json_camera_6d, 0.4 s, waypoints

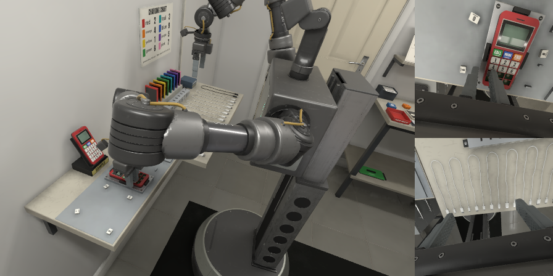R -38 -296 1015, -14 80 59, 23 -55 80, 110. L -248 140 779, -13 80 59, 33 -53 79, 20. Base. Camera 645, 14 -80 -59
{"right": {"position": [-0.038, -0.296, 1.015], "rotation": [-0.965, -0.242, 0.104, 0.225, -0.555, 0.801], "gripper": 0.110}, "left": {"position": [-0.248, 0.140, 0.779], "rotation": [-0.936, -0.293, 0.194, 0.327, -0.525, 0.786], "gripper": 0.020}, "base": [0.000, 0.000, 0.000]}

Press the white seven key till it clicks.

{"right": {"position": [-0.038, -0.296, 1.015], "rotation": [-0.965, -0.242, 0.104, 0.225, -0.555, 0.801], "gripper": 0.110}, "left": {"position": [-0.249, 0.148, 0.784], "rotation": [-0.936, -0.293, 0.195, 0.327, -0.524, 0.786], "gripper": 0.020}, "base": [0.000, 0.000, 0.000]}
